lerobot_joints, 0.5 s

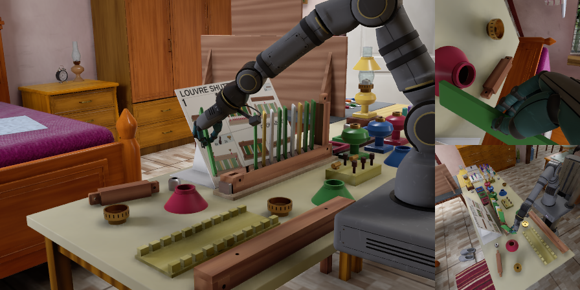R joints -15 20 -2 106 -15 8 -42, 580 100 172, 45 -44 -78, 59 80 -12, 2, tips 13 31 105, 20 46 106, 5 46 106. Torso joints 518. Base. Camera -262 1007 479, 64 -72 -25, -75 -66 -3
{"j1.pos": -15.1, "j2.pos": 20.1, "j3.pos": -1.7, "j4.pos": 105.8, "j5.pos": -14.6, "j6.pos": 8.1, "j7.pos": -41.8, "grip.pos": 3, "thumb_x.pos": 13.0, "thumb_y.pos": 31.2, "thumb_z.pos": 104.9, "index_x.pos": 20.0, "index_y.pos": 46.1, "index_z.pos": 105.8, "middle_x.pos": 4.9, "middle_y.pos": 46.0, "middle_z.pos": 105.6, "t1.pos": 518.1, "forward.pos": 0.0, "left.pos": 0.0, "turn_left.pos": 0.0}

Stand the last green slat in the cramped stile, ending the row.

{"j1.pos": -57.6, "j2.pos": 25.8, "j3.pos": -55.7, "j4.pos": 124.5, "j5.pos": -1.4, "j6.pos": -22.7, "j7.pos": -46.3, "grip.pos": 0, "thumb_x.pos": 14.1, "thumb_y.pos": 43.8, "thumb_z.pos": 101.0, "index_x.pos": 18.5, "index_y.pos": 39.5, "index_z.pos": 103.5, "middle_x.pos": 4.6, "middle_y.pos": 39.6, "middle_z.pos": 102.6, "t1.pos": 518.5, "forward.pos": -0.1, "left.pos": -0.1, "turn_left.pos": 0.0}
